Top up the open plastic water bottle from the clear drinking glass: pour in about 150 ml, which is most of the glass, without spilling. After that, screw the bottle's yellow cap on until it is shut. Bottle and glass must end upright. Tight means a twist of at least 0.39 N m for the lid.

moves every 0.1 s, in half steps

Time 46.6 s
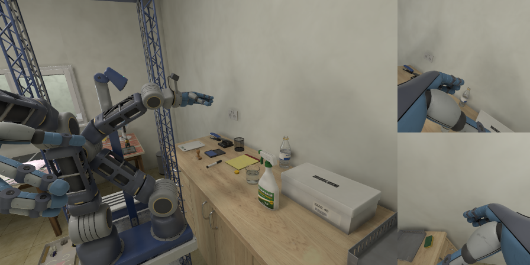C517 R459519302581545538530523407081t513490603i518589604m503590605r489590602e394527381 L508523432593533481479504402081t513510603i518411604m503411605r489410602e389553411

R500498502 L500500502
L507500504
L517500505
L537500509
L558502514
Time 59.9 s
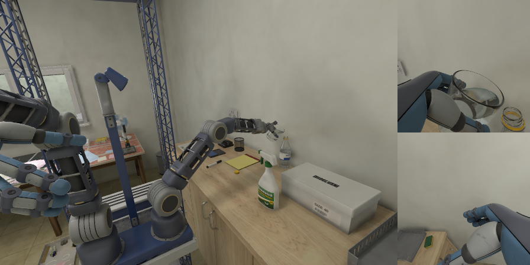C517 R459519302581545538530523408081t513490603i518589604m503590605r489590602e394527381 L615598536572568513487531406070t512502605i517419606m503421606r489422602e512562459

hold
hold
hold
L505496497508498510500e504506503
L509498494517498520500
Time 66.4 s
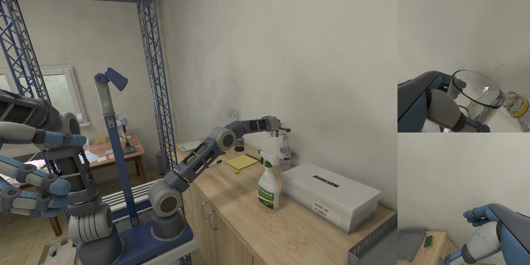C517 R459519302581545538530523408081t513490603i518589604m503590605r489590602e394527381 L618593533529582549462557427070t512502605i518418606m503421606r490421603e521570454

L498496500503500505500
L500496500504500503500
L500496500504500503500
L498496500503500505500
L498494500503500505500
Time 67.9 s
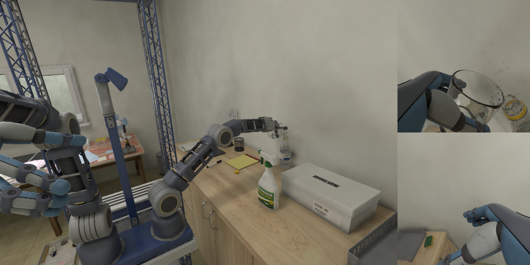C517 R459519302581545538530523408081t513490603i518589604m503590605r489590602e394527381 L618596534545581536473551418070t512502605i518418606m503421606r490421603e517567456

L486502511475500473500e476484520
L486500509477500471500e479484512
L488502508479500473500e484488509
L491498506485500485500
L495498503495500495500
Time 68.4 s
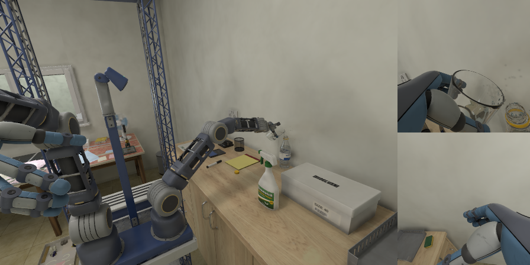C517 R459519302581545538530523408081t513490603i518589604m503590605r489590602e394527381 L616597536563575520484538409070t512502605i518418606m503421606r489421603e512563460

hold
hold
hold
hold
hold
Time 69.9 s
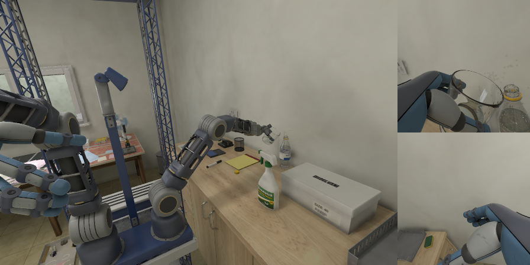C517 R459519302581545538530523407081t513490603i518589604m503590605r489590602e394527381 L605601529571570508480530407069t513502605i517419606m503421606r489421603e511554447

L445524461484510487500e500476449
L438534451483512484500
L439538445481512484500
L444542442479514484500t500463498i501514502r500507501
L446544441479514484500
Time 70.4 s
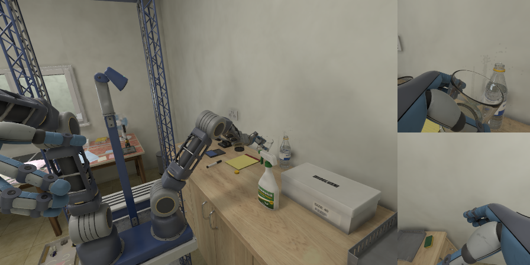C517 R459519302581545538530523408081t513490603i518589604m503590605r489590602e394526381 L590610515580559488473517405069t513502605i517419606m503421606r489421603e508548438

L446546441479514484500
L448548441479514484500
L450548443481512484500
L452552444480512486500t500464498r501506500e508510512
L453556448482512486500
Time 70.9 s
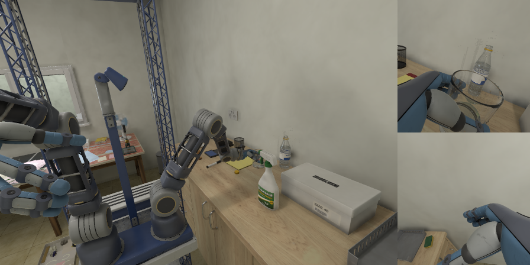C517 R459519302581545538530523408081t513490603i518589604m503590605r489590602e394526381 L577624498585542469464504407069t512501605i517418606m503421606r489421603e506547440

L459558451488510489500
L465558459491506492500
L474552468493504495500
L480544478
L488532487
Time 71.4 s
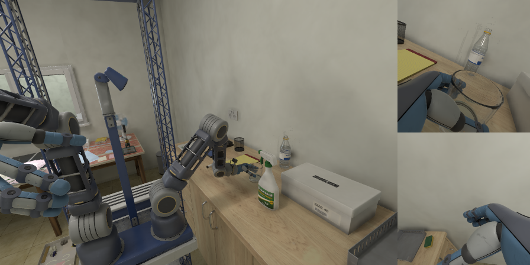C517 R459519302581545538530523408081t513490603i518589604m503590605r489590602e394526381 L568639487586533461459499409069t511501605i517418606m503420606r489420603e512554445

L493522495
L496510497t503464498r500507501
L498504500
hold
hold
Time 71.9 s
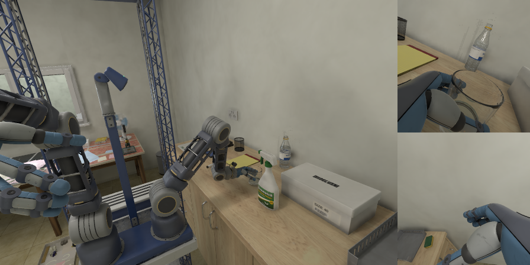C517 R459519302581545538530523408081t513490603i518589604m503590605r489590602e394526381 L568642486586533461459499409069t512501605i518418606m503421606r489421603e514557446

hold
hold
hold
hold
L500500502t500482501i500508501m500506500r500503500
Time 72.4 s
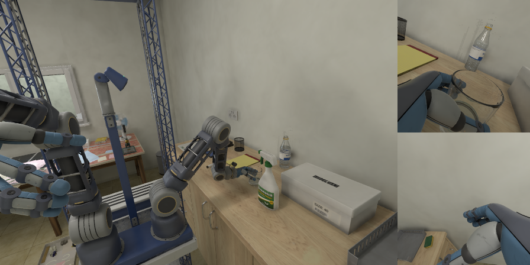C517 R459519302581545538530523408081t513490603i518589604m503590605r489590602e394526381 L568642486586533461459499409069t512501605i518418606m503421606r489421603e514557446

Lt499500500i500501500m500501500r500500501
Lt500502500i500498500m500498500r500498500
Lt500503500i500497500m500496500r500496500
Lt501504499i500495499m500490500r500492500
Lt501504499i500495499r500492499
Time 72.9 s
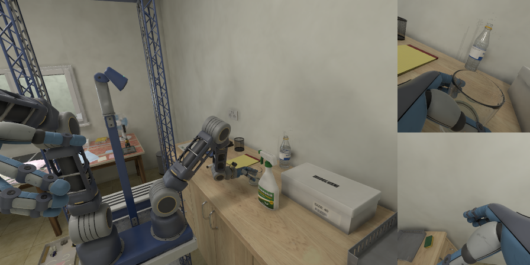C517 R459519302581545538530523408081t513490603i518589604m503590605r489590602e394526381 L568642486586533461459499409080t512508604i518414605m503416606r489417603e514557446

Lt501504499i500496499
L498498502m500498499r500497499
Lt500501500
Li500501500
hold
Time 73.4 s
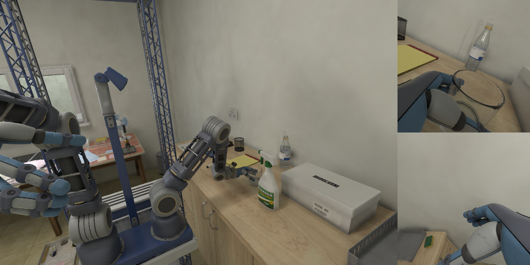C517 R459519302581545538530523408081t513490603i518589604m503590605r489590602e394526381 L568642486586533461459499409081t513511603i518411604m503410605r489410602e514557446

hold
L495498503
L489494506i500499500
L475490511
L462484517500502500500
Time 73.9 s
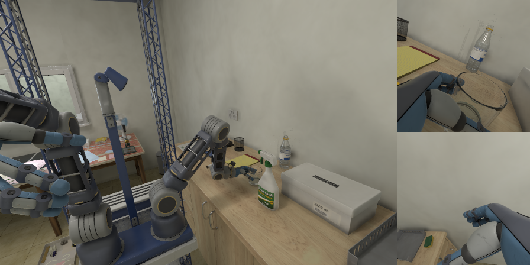C517 R459519302581545538530523408081t513490603i518589604m503590605r489590602e394526381 L565641487586533461459499409081t513511603i518410604m503410605r489410602e513556447

L455482524502504500500
L452480527506506503500
L456482526511512504500
L467486524517518505500
L479488522521524508500
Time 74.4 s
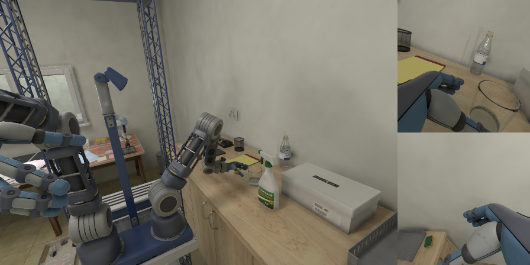C517 R459519302581545538530523408081t513490603i518589604m503590605r489590602e394526381 L554637493581539456451505413081t513511603i518410604m503410605r489410602e507553452

L488490520523526509500
L490494520525526509500e503508507
L492496521525526509500e507510507
L494494519525528509500
L494494521525528509500
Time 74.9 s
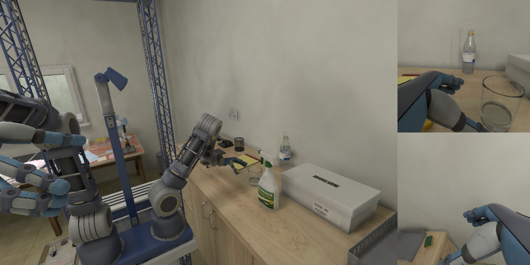C517 R459519302581545538530523408081t513490603i518589604m503590605r489590602e394526381 L551636498564557449429518432081t513511603i518410604m503410605r489410602e507555455

L494494521525526509500
L496494520525526509500
L498496520525526509500
L498496520525526509500
L496496520525526509500
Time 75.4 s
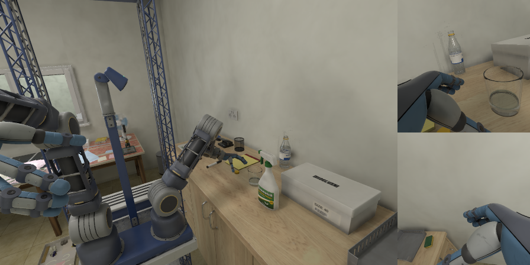C517 R459519302581545538530523408081t513490603i518589604m503590605r489590602e394526381 L550635504545574451413525457081t513511603i518410604m503410605r489410602e508557457

L496498520525526509500
L498498520525526509500
L498496520525526509500
L498498520525528509500
L498500520525528509500
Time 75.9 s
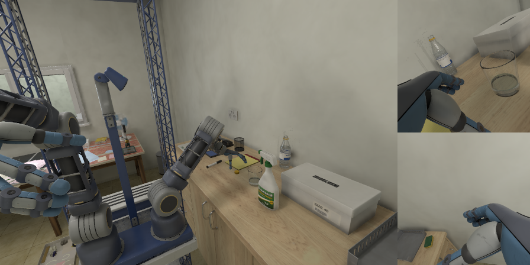C517 R459519302581545538530523408081t513490603i518589604m503590605r489590602e394526381 L549636509527588461404524487081t513511603i518410604m503410605r489410602e510560459

L498500520525526509500
L498500518525526509500
L499502516525526509500
L499504516525526509500
L499506516525526509500
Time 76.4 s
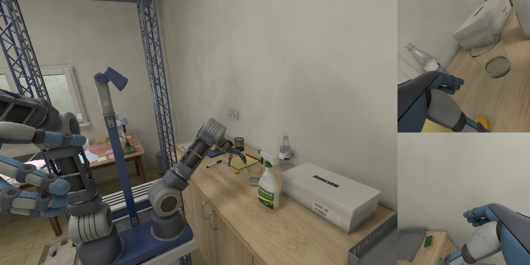C517 R459519302581545538530523408081t513490603i518589604m503590605r489590602e394526381 L548637515511597479402515517081t513511603i518410604m503410605r489410602e512562459

L499508514525526509500
L500510512523524509500
L500508510521522508500
L499506506515516505500
L499506504510510502500
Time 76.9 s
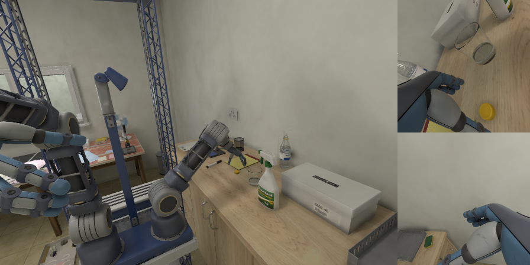C517 R459519302581545538530523408081t513490603i518589604m503590605r489590602e394526381 L548639518501600497408502539081t513511603i518410604m503410605r489410602e515565458

L498504502506506501500
hold
hold
hold
hold
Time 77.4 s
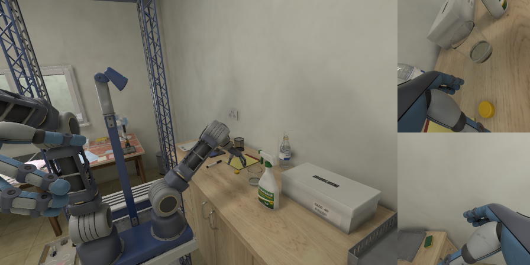C517 R459519302581545538530523408081t513490603i518589604m503590605r489590602e394526381 L548640518500600500409500541081t513511603i518410604m503410605r489410602e515565457

hold
hold
hold
hold
hold
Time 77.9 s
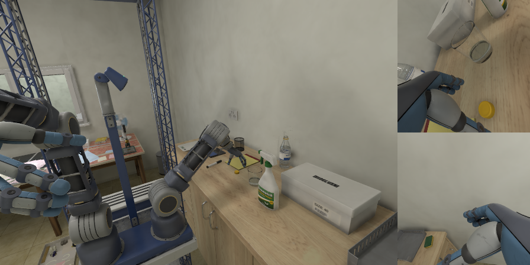C517 R459519302581545538530523408081t513490603i518589604m503590605r489590602e394526381 L548640518500600500409500541081t513511603i518410604m503410605r489410602e515565457

hold
hold
hold
hold
hold
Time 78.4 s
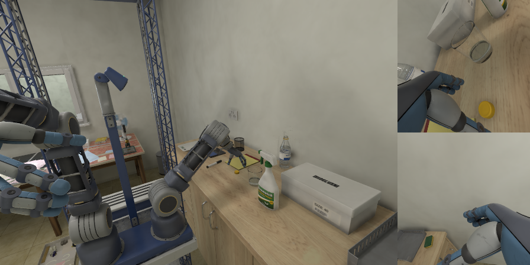C517 R459519302581545538530523408081t513490603i518589604m503590605r489590602e394526381 L548640518500600500409500541081t513511603i518410604m503410605r489410602e515565457

hold
hold
hold
hold
hold
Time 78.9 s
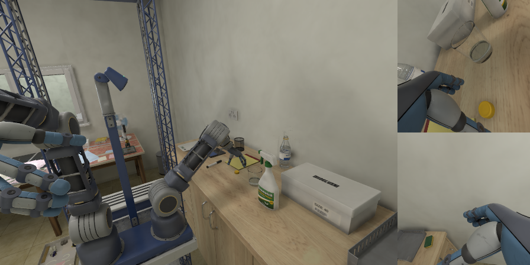C517 R459519302581545538530523408081t513490603i518589604m503590605r489590602e394526381 L548640518500600500409500541081t513511603i518410604m503410605r489410602e515565457

hold
hold
hold
hold
hold
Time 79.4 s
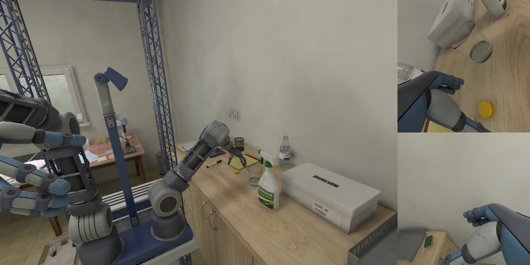C517 R459519302581545538530523408081t513490603i518589604m503590605r489590602e394526381 L548640518500600500409500541081t513511603i518410604m503410605r489410602e515565457

hold
hold
hold
hold
hold
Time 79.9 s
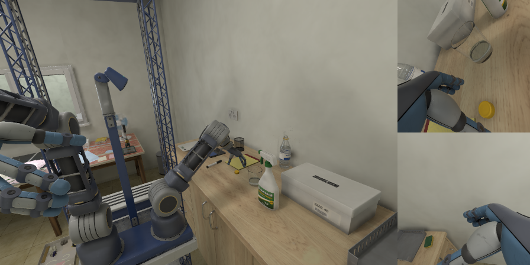C517 R459519302581545538530523408081t513490603i518589604m503590605r489590602e394526381 L548640518500600500409500541081t513511603i518411604m503410605r489410602e515565457

hold
hold
hold
hold
hold
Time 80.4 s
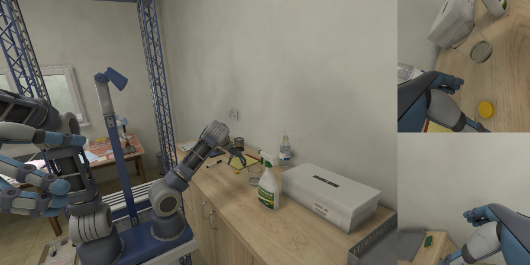C517 R459519302581545538530523408081t513490603i518589604m503590605r489590602e394526381 L548640518500600500409500541081t513511603i518411604m503410605r489410602e515565457

hold
hold
hold
hold
hold
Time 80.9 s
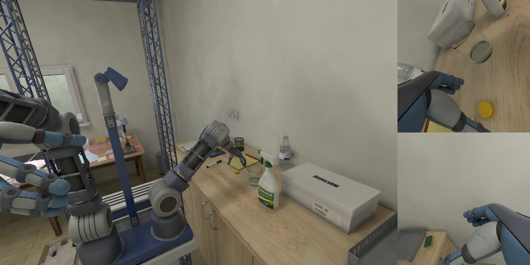C517 R459519302581545538530523408081t513490603i518589604m503590605r489590602e394526381 L548640518500600500409500541081t513511603i518410604m503410605r489410602e515565457

hold
hold
hold
hold
hold
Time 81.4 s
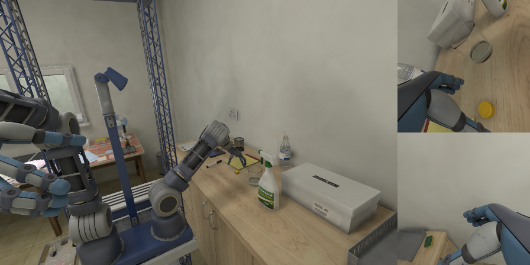C517 R459519302581545538530523408081t513490603i518589604m503590605r489590602e394526381 L548640518500600500409500541081t513511603i518410604m503410605r489410602e515565457

hold
hold
hold
hold
hold
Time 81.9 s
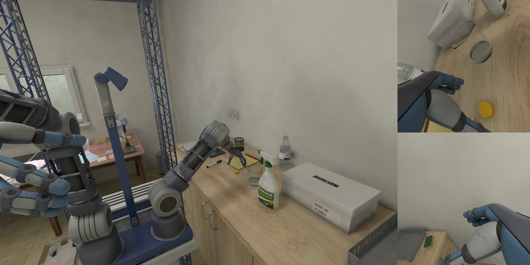C517 R459519302581545538530523408081t513490603i518589604m503590605r489590602e394526381 L548640518500600500409500541081t513511603i518410604m503410605r489410602e515565457

hold
hold
hold
hold
hold
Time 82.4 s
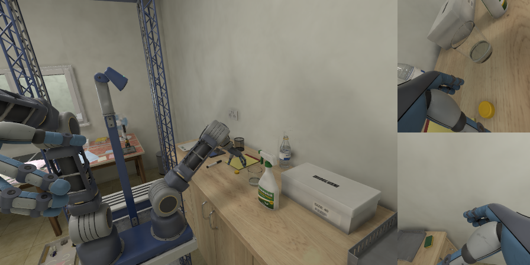C517 R459519302581545538530523408081t513490603i518589604m503590605r489590602e394526381 L548640518500600500409500541081t513511603i518410604m503410605r489410602e515565457

hold
hold
hold
hold
hold
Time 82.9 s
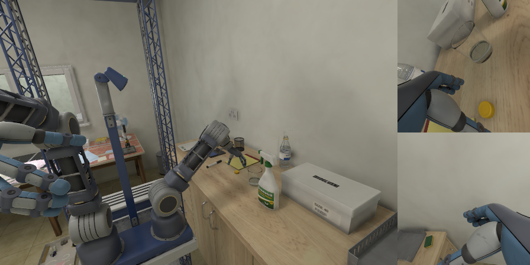C517 R459519302581545538530523408081t513490603i518589604m503590605r489590602e394526381 L548640518500600500409500541081t513511603i518410604m503410605r489410602e515565457

hold
hold
hold
hold
hold
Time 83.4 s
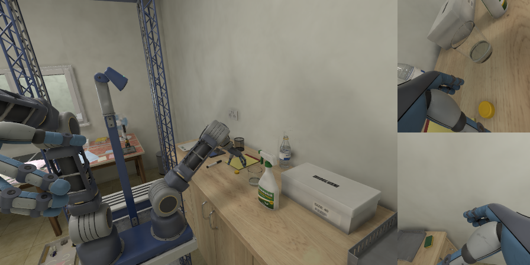C517 R459519302581545538530523408081t513490603i518589604m503590605r489590602e394526381 L548640518500600500409500541081t513511603i518410604m503410605r489410602e515565457

hold
hold
hold
hold
hold
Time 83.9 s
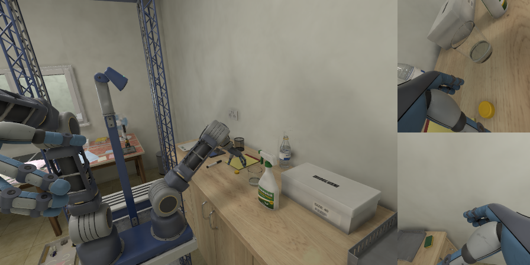C517 R459519302581545538530523408081t513490603i518589604m503590605r489590602e394526381 L548640518500600500409500541081t513511603i518411604m503410605r489410602e515565457

hold
hold
hold
hold
hold
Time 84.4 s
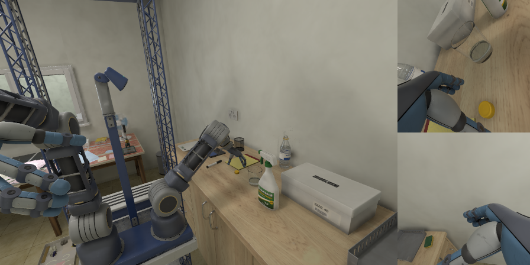C517 R459519302581545538530523408081t513490603i518589604m503590605r489590602e394526381 L548640518500600500409500541081t513511603i518411604m503410605r489410602e515565457

hold
hold
hold
hold
hold
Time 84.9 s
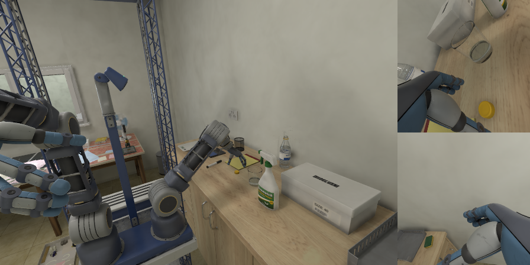C517 R459519302581545538530523408081t513490603i518589604m503590605r489590602e394526381 L548640518500600500409500541081t513511603i518410604m503410605r489410602e515565457

hold
hold
hold
hold
hold
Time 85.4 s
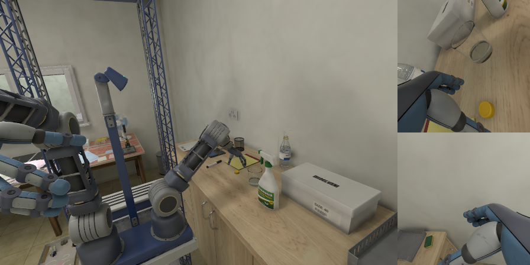C517 R459519302581545538530523408081t513490603i518589604m503590605r489590602e394526381 L548640518500600500409500541081t513511603i518410604m503410605r489410602e515565457

hold
hold
hold
hold
hold
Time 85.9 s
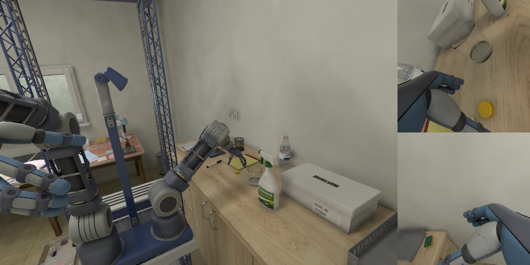C517 R459519302581545538530523408081t513490603i518589604m503590605r489590602e394526381 L548640518500600500409500541081t513511603i518410604m503410605r489410602e515565457

hold
hold
hold
hold
hold
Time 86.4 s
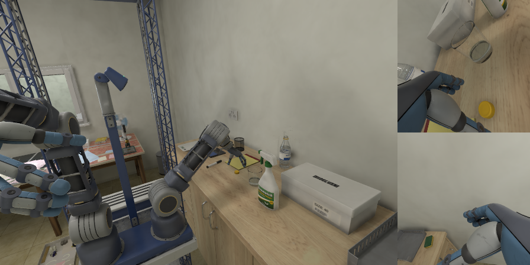C517 R459519302581545538530523408081t513490603i518589604m503590605r489590602e394526381 L548640518500600500409500541081t513511603i518410604m503410605r489410602e515565457

hold
hold
hold
hold
hold
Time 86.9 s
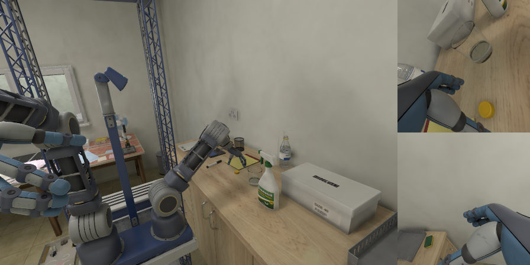C517 R459519302581545538530523408081t513490603i518589604m503590605r489590602e394526381 L548640518500600500409500541081t513511603i518410604m503410605r489410602e515565457

hold
hold
hold
hold
hold
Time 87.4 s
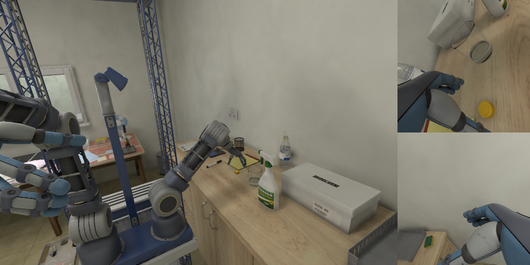C517 R459519302581545538530523408081t513490603i518589604m503590605r489590602e394526381 L548640518500600500409500541081t513511603i518410604m503410605r489410602e515565457

hold
L500506502t500497501i500504501m500504500r500503500
L500514502t500495501i500505501m500505500r500505500
L497522504i500506501m500506500
L497530504t500493500i500506500m500506500r500504500
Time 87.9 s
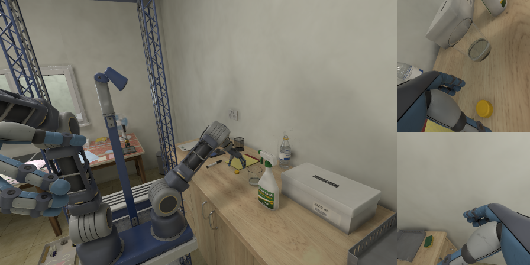C517 R459519302581545538530523408081t513490603i518589604m503590605r489590602e394526381 L548643518500600500409500541079t513507604i518416605m503415605r489415603e516566458

L500532502t499494500i500505500m500506500r500504500
L500532502t499494500i500505500m500505500r500504500
L500528502t500494500i500505500m500505500r500504500
L500522502t500494500i500505500m500505500r500504500
L498516502t500494500i500505500m500505500r500504500
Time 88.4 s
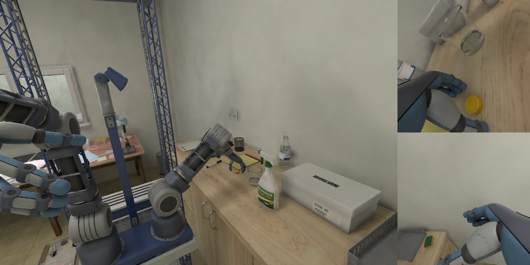C517 R459519302581545538530523408081t513490603i518589604m503590605r489590602e394526381 L548651519500600500409500541062t513497604i518424605m503423605r489420602e517570460

L498510502t500494500i500505500m500505500r500504500
Lt500494500i500505500m500505500r500504500
Lt500495500i500505500m500505500r500504500
Lt500495500i500505500m500505500r500504500
Lt500495500i500505500m500505500r500504500
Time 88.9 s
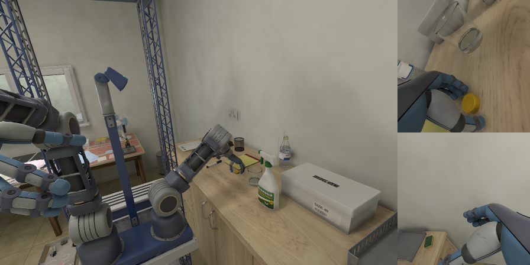C517 R459519302581545538530523408081t513490603i518589604m503590605r489590602e394526381 L548652519500600500409500541047t513490604i518431605m503430605r489426602e518571461

Li500505500m500505500r500504500
Lt500496500i500505500m500505500r500505500
Lt500497500i500505500m500505500r500505500
Lt500497500i500505500m500505500r500505500
Lt500497500i500505500m500505500r500505500
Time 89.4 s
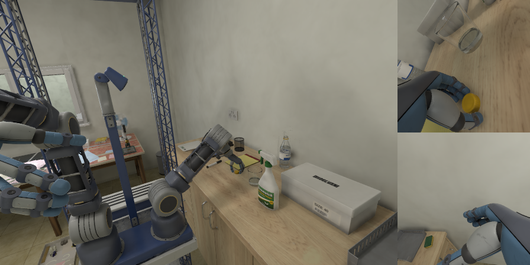C517 R459519302581545538530523408081t513490603i518589604m503590605r489590602e394526381 L548652519500600500409500541034t513485604i518439605m503437605r489433602e518571461

Lt500497500i500505500m500505500r500505500
Lt500496500i500505500m500505500r500505500
Li500503500m500505500r500506500
Lt500501500i500499500m500505500r500506500
Lt500499500i500502500m500499500r500508500
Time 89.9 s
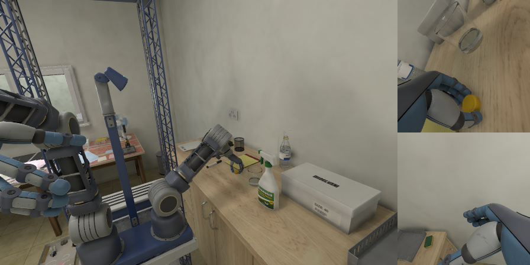C517 R459519302581545538530523408081t513490603i518589604m503590605r489590602e394526381 L548652519500600500409500541028t512483605i518442606m503444605r489441602e518571461

Lt501488498i500507498m500502499r500508500
Lt502477494i500513496m500504498
Lt501483496i500509497m500504498
Lt501484496i499510497m500505498
Lt502482495i499512497m500506498
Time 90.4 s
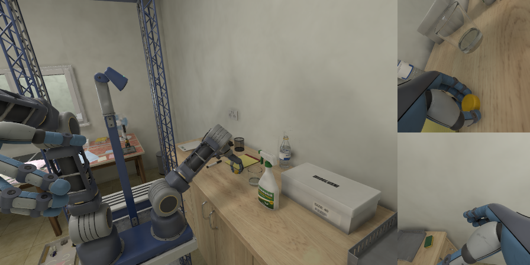C517 R459519302581545538530523408081t513490603i518589604m503590605r489590602e394526381 L548652519500600500409500541025t512480604i518443605m503443605r489449602e518571461

Li499513496
Lt502480494i499514496m501507498r500501500
Li499515496
Lt503479494
L498496498t503478493m500508497
